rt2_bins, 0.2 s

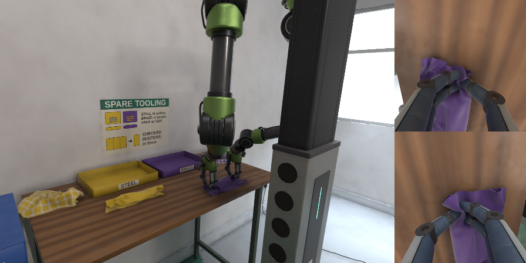R 307 -154 858, 0 0 -100, -100 0 0, 0, tips 0 -6 146, 12 7 147, -12 8 148. L 304 31 858, 0 0 -100, 100 0 0, 0, tips 0 6 146, 12 -6 147, -12 -6 147. Base. Camera -430 777 1344, 73 -66 -21, -66 -75 4

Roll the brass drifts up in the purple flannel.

0 128 129 134 128 128 128 255 128 128 128 128 128 128 128 128 128 129 128 134 128 128 128 255 128 128 128 128 128 128 128 128 128 128 128 128
